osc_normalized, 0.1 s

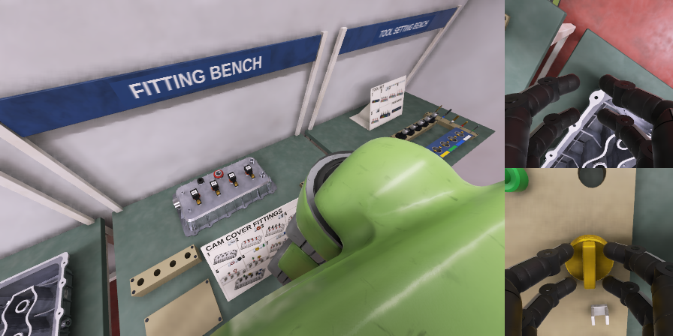R 140 -613 35, 0 0 -100, 18 98 0, 26, tips 18 -21 147, 18 21 146, -18 21 147, -18 -21 147. L 151 490 168, 0 0 -100, -41 91 0, 16, tips 18 16 147, 18 -16 147, -18 -16 147, -18 17 147. Base. Head -38 52. Camera 90 -48 814, 49 -38 -78, -61 -79 0

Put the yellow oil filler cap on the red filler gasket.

[0.002, 0.001, -0.002, 0.000, 0.000, 0.000, 0.58, 0.000, 0.000, 0.000, 0.000, 0.000, 0.000, 0.000, 0.000, 0.000, 0.000, 0.000, 0.000, 0.000, 0.000, 0.000, 0.000, 0.000, 0.000, 0.74, 0.000, 0.000, 0.000, 0.000, 0.000, 0.000, 0.000, 0.000, 0.000, 0.000, 0.000, 0.000, 0.000, 0.000, 0.000, 0.000, 0.000]
